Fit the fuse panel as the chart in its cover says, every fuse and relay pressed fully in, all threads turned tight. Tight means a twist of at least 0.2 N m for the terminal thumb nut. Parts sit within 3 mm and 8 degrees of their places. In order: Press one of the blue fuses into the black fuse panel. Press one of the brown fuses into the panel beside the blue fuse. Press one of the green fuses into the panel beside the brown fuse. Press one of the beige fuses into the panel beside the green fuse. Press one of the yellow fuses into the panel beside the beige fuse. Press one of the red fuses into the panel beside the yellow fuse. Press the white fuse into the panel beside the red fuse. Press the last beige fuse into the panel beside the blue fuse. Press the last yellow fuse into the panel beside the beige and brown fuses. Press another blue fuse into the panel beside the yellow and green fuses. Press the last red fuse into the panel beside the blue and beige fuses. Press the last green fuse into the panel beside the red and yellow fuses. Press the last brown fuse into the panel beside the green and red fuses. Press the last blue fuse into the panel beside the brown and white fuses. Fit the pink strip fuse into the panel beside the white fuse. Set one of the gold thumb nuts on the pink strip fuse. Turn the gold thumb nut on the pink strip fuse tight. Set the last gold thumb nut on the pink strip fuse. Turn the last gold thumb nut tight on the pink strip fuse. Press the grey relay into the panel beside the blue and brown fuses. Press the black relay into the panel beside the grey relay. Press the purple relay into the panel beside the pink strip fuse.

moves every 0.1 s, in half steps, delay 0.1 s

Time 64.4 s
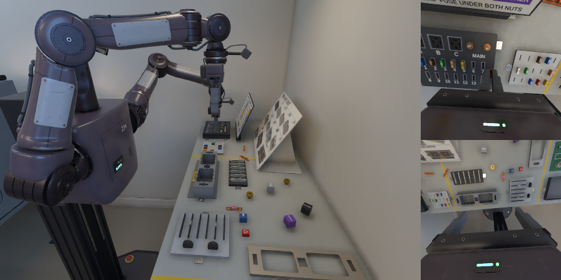C526 R504551408500600500491500400110e428501359 L507620535500600499491499400004e436529512

L503520545
L499522518
L499510504
hold
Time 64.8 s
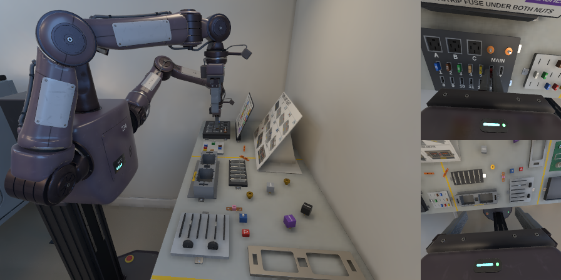C526 R504551408500600500491500400110e428501359 L508624545500600500491500400004e441533512

hold
hold
hold
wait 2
L496496496
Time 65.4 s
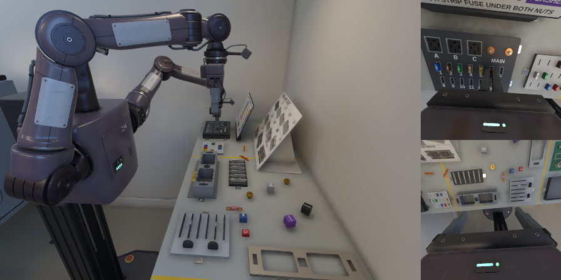C526 R504551408500600500491500400110e428501359 L509624545500600500491500400004e441533512

hold
hold
hold
L497502497
L496508499
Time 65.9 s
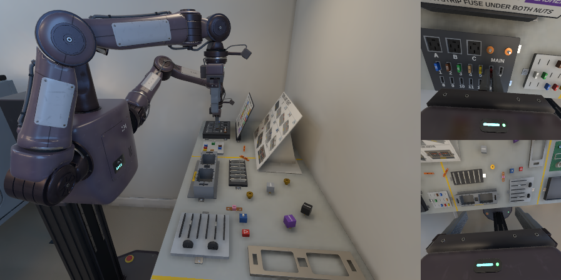C526 R504551408500600500491500400110e428501359 L509624544500600500491500400004e441533512

L496508499e508502497
L497508497
L497512497
L497520497
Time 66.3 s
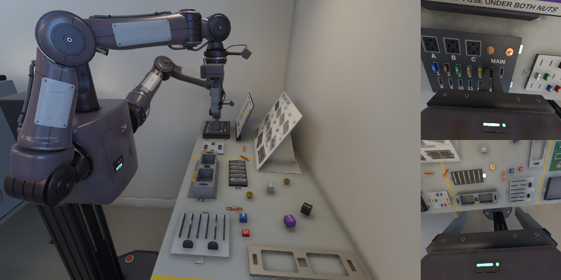C526 R504551408500600500491500400110e428502359 L508627544500600500491500400004e441533512

L497528497
L497532497
L496530499
hold
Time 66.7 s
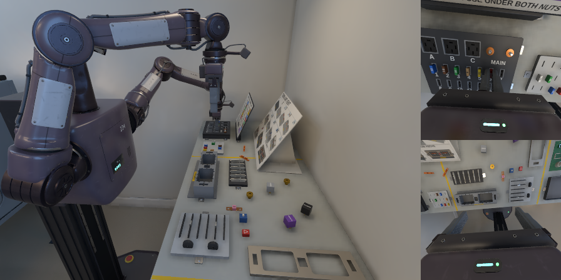C526 R503551407500600500491500400110e429502359 L508628544501600501491501400004e442534513

hold
hold
L496514499500500500500
L496502499500500500510
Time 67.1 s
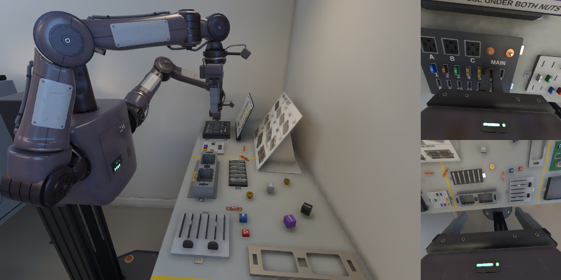C526 R503551408500600500491500400110e429502359 L508628544500600501491501400004e443534513

L496498496
hold
hold
hold
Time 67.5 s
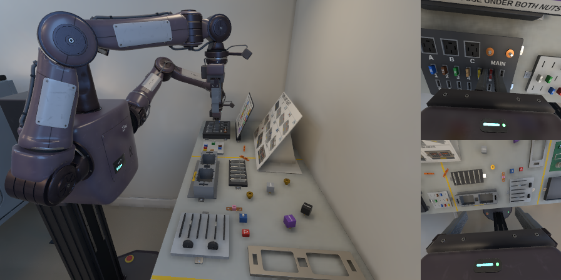C526 R504551408500600500491500400110e428502359 L509628544500600501491501400014e441534513

L496496499
hold
hold
hold
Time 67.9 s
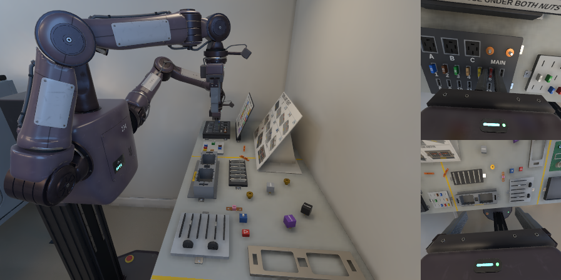C526 R504551408500600500491500400110e428502359 L508628544500600501491501400014e441534513

L497482494
L496466487
L490468459
L485482428
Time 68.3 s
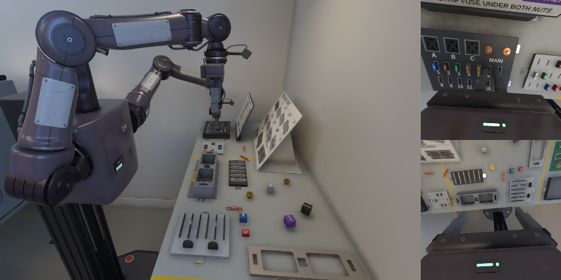C526 R504551408500600500491500400110e428502359 L508623541500600501491501400014e438531513

L481492409
L479496402499500501500e476492501
L479500402e484492499
L482504411
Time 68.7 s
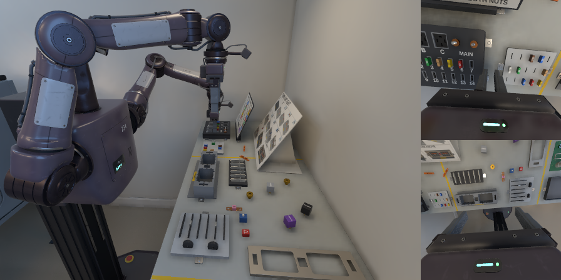C526 R504551408500600500491500400110e428502359 L504623523500600501491501400014e433530513

L488520439
L492538469
L496544490
L499536499
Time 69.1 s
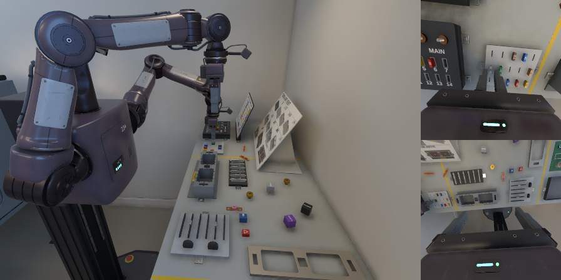C526 R504551408500600500491500400110e428502359 L502628512500600501491501400014e432531515

L499520499
L497504497
hold
hold
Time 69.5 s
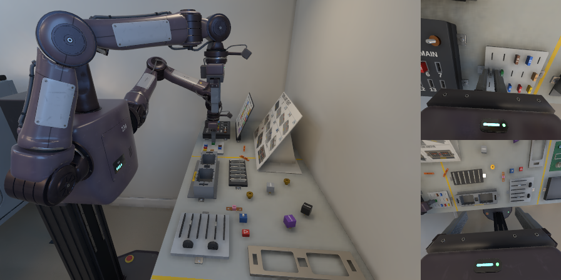C526 R504551408500600500491500400110e428502359 L502632512500600500491500400014e433533516

L497498500500502500486
hold
hold
hold
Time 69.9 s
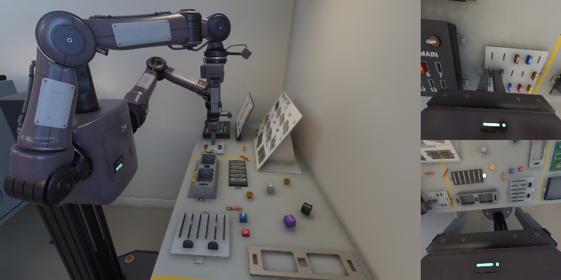C526 R504551408500600500491500400110e428502359 L502633512500600500490500400005e433533516

hold
hold
L497494497
L497480497
L497464500
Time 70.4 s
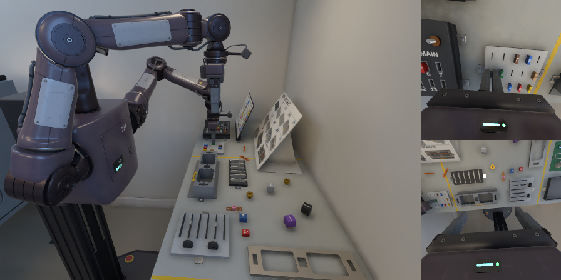C526 R504551408500600500491500400110e428502359 L502632512500600500491500400004e433533516

L500446511
L504440527
L510458558500498500500
L515486584
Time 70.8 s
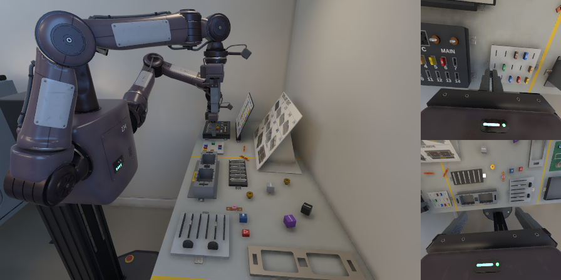C526 R504551408500600500491500400110e428502359 L503621516500600500491500400004e431529514

L517500593
L515504586e538504490
L510512558
L504520527
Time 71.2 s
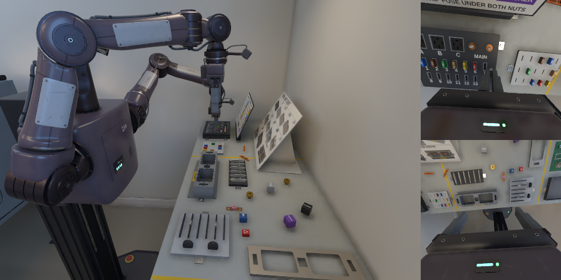C526 R504551408500600500491500400110e428502359 L507621536499600500491500400004e437529512

L499514507
hold
hold
hold
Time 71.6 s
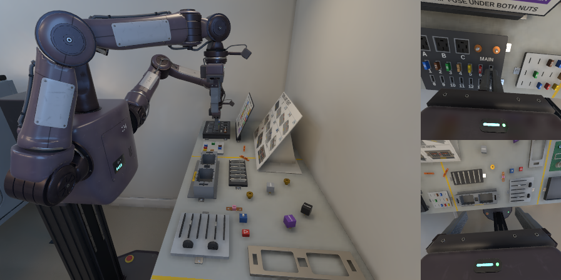C526 R504551408500600500491500400110e428502359 L508624538500600500491500400004e439531512

L499504499
L500510497
L497510497
L497508497
L497512497
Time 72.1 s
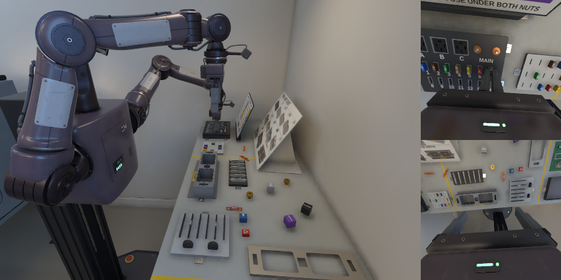C526 R504551408500600500491500400110e428502359 L508626538500600500491500400004e439532513

L497522497
L496532499
L496538499
L496536499
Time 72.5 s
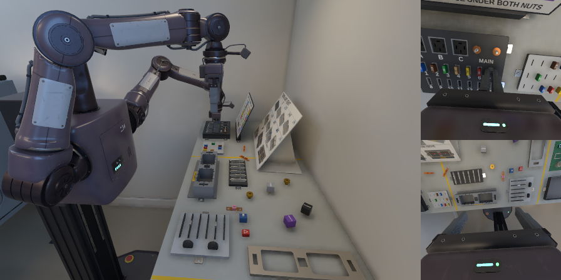C526 R503551408500600500491500400110e428502359 L508627538500600501491501400004e439533513

hold
hold
L497516497
L497502497500500500510
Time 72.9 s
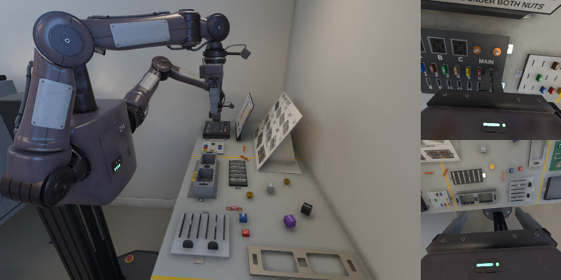C526 R503551408500600500491500400110e429502360 L508628538500600501491501400004e440533513

L497500497
L497498497
hold
hold
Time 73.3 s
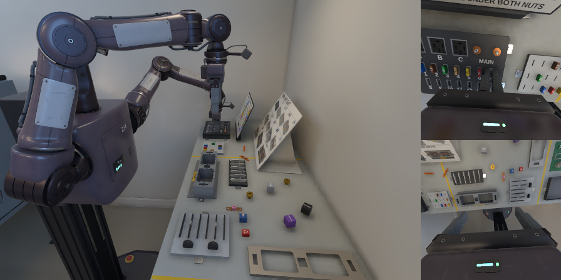C526 R504551408500600500491500400110e429502359 L508628538500600501491501400010e439533513

hold
hold
hold
hold
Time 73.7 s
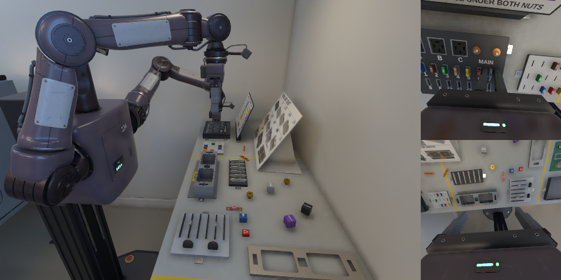C526 R504551408500600500491500400110e428502359 L508628538500600501491501400014e439533514

hold
L497482497
L496468490
L493470462
L488482431
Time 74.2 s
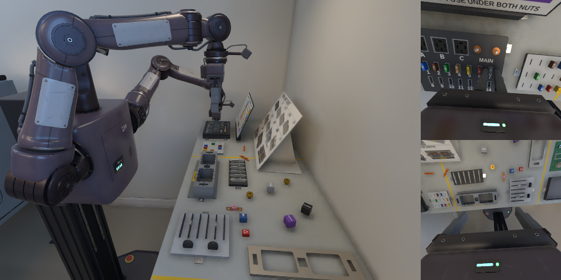C526 R504551408500600500491500400110e428502359 L508625537500600501491501400014e438532513

L485490414e480490500
L482496405497500500500e483492500
L482498402
L483498404
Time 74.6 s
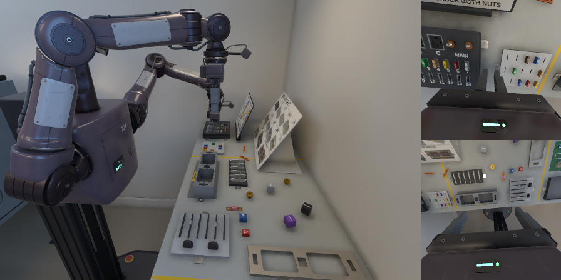C526 R504551408500600500491500400110e428502359 L505622520501600501491501400014e433529513

L485498402
L483500404
L483502407499502501500
L485506414
